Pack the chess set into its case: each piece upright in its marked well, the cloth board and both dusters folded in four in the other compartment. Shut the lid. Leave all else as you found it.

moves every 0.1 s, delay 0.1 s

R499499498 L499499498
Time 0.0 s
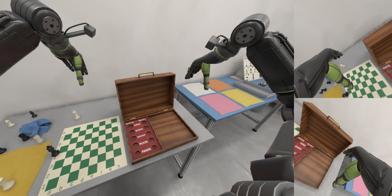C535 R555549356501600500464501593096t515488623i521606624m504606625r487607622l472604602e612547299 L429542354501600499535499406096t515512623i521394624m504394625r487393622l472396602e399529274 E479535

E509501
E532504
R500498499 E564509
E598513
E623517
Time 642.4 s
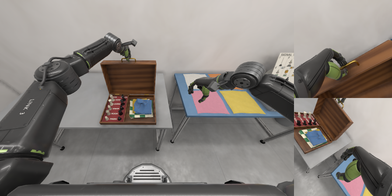C549 R562594337500600500460500592051t515514624i524580625m507580626r490540566l479539559e626563265 L466586421512596524500525403011t515466623i524441625m506439624r490460566l479461559e429548315 E500549

Lt500502501i500499501m500499501r500499500l500500501
Li500499500m500500501l500500501
Lr500500501
Lt500501500i500501500
Lt500495499i500503500m500503499r500500499l500500499
Lt500495500i500504500m500505499r500501500
Lt501493498i499503499m500504498r500500499
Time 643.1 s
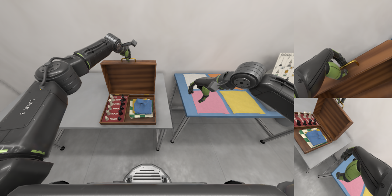C549 R562594337500600500460500592051t515514624i524580625m507580626r490540566l479539559e626563265 L466586421512596524499525403009t515465624i524442625m506440625r490460566l479461560e429548315 E500549

Lt500499500i500501500m500502500r500500501
Lt500494498i500504499m500503499r500500499
Lt501486495i499508497m500506497r500500497l501500497
Lt502482493i498509496m499507496
Lt502486494i498506497m499504498r500500497
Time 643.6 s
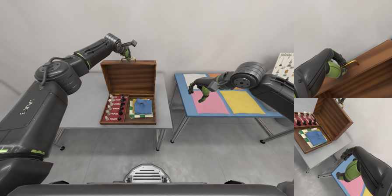C549 R562594337500600500460500592051t515514624i524580625m507580626r490540566l479539559e626563265 L466586421512596524500524403000t515459623i523446624m506447623r490460564l479461557e429548315 E500549

Lt502483493i498508497m499505498r500500497l501499498
Lt502482492m500505498l501499498
Li499509497r500500497l500500498
Lt502482492m500505498l500500498
Li498510496r500499497l500500498
Lt502481492l500499498
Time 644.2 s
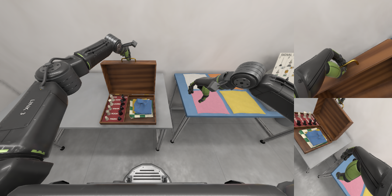C549 R562594337500600500460500592051t515514624i524580625m507580626r490540566l479539559e626563265 L466587421512596524500524403000t515458622i523448624m506450622r490460558l479460553e429548315 E500549

hold
L499495495r500499499l500499499
L499494490e489493496
L499494484502500500500
L499493480i499512495m500506497r499499499l500499499
L499493477
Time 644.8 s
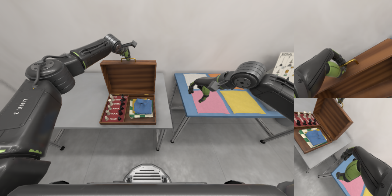C549 R562593337500600500460500592051t515514624i524580625m507580626r490540566l479539559e626563264 L466585417511596526500526403000t516456622i522447624m506449623r490458557l478459551e421545312 E500549

L499494478501501499500
L500494479
L500494479501500500500
L500494478501500500500
L500495478501501500500
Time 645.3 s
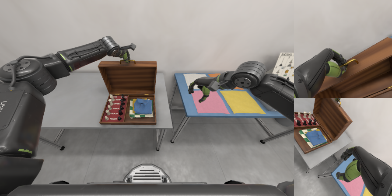C549 R562593337500600500460500592051t515514624i524580625m507580626r490540566l479539559e626563264 L466584406512595528500528404000t516456622i525448624m506450622r490458556l478458551e410543308 E500549

L500495478501501500500
L500496479
L500496479501500500500e488498493
L500497479502500500500e488499493
L500497479e489498493
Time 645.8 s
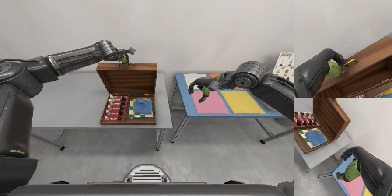C549 R562593337500600500460500592051t515514624i524580625m507580626r490540566l479539559e626563264 L466584396512595530500530405000t516457622i525448624m506450622r490458556l478458551e403543304 E500549

L500498478501501500500e489501493
L500498478501501500500e491500494
L500499478e491501494
L500499479501500500500e491502494
L500500479502500500500e493502495
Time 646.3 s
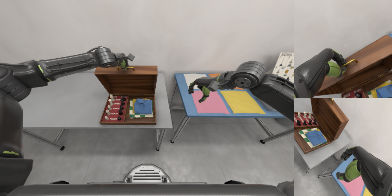C549 R562593337500600500460500592051t515514624i524580625m507580626r490540566l479539559e626563264 L466585386512594532499532405000t516457622i525448624m506450622r490458556l478458551e397544300 E500549

L500500479e492502494
L500501478501501500500e492503494
L500501479e492502494
L500502479501500500500e494501495
L501502479501500500500e494502495
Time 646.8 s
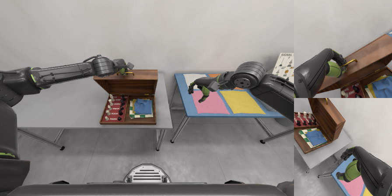C549 R562594337500600500460500592051t515514624i524580625m507580626r490540566l479539559e626563264 L465588376512593534499534406000t516457623i525448624m506450622r490458556l478458551e392546297 E500549

Re499499502 L500502479501500500500e494505494
L500503479501501500500e494506495
L501503480502501500500e494504495
L501504479e496504496
L500505479501500500500e496505496
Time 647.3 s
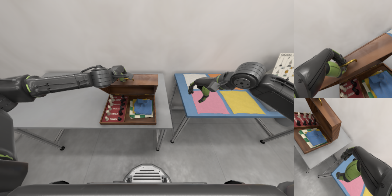C549 R562594337500600500460500592051t515514624i524580625m507580626r490540566l479539559e627563264 L466591367512592537500537407000t516457623i525448624m506450622r490458556l478458551e389549294 E500549

L500505480e497506497
L500506481501500500500e497505497
L501504484e498503498
L500503487501501500500e499502499
L500500491
